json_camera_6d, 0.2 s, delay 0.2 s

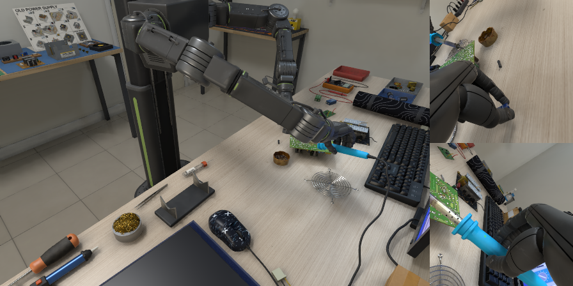R 357 12 747, 47 70 53, 68 -67 29, 16, tips 13 23 104, 18 51 106, 4 51 105, -10 51 102, -23 47 92. L 258 -89 1039, -4 82 58, 3 -58 82, 0, tips 12 -29 105, 13 -47 106, 5 -37 56, -8 -34 50, -18 -34 45. Base. Camera 553, -1 -82 -57
{"right": {"position": [0.357, 0.012, 0.747], "rotation": [-0.563, -0.227, 0.795, 0.681, -0.673, 0.289], "gripper": 0.016, "thumb": [0.013, 0.023, 0.104], "index": [0.018, 0.051, 0.106], "middle": [0.004, 0.051, 0.105], "ring": [-0.010, 0.051, 0.102], "little": [-0.023, 0.047, 0.092]}, "left": {"position": [0.258, -0.089, 1.039], "rotation": [-0.999, -0.053, -0.001, 0.030, -0.576, 0.817], "gripper": 0.000, "thumb": [0.012, -0.029, 0.105], "index": [0.013, -0.047, 0.106], "middle": [0.005, -0.037, 0.056], "ring": [-0.008, -0.034, 0.050], "little": [-0.018, -0.034, 0.045]}, "base": [0.000, 0.000, 0.000]}

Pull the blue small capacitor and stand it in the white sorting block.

{"right": {"position": [0.357, 0.011, 0.747], "rotation": [-0.563, -0.227, 0.794, 0.680, -0.673, 0.290], "gripper": 0.001, "thumb": [0.013, 0.038, 0.100], "index": [0.017, 0.043, 0.102], "middle": [0.003, 0.048, 0.103], "ring": [-0.010, 0.050, 0.102], "little": [-0.023, 0.048, 0.092]}, "left": {"position": [0.259, -0.074, 1.048], "rotation": [-0.971, -0.210, -0.118, 0.023, -0.568, 0.823], "gripper": 0.000, "thumb": [0.014, -0.036, 0.103], "index": [0.014, -0.041, 0.103], "middle": [0.005, -0.037, 0.056], "ring": [-0.008, -0.034, 0.050], "little": [-0.018, -0.034, 0.045]}, "base": [0.000, 0.000, 0.000]}
